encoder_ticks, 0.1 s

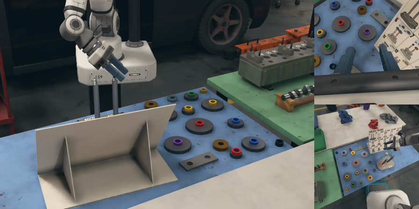R joints 18 19 117 58 60 53, 543 17 277, 24 69 -68, 94 -33 0, 47. Torso joints 493. Base. Camera 1887 -136 902, -86 18 -48, 19 98 2
2250,2264,3379,2709,2730,2653,47,493,0,0,2048

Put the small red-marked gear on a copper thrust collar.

2170,2311,3353,2767,2675,2660,47,493,0,0,2048
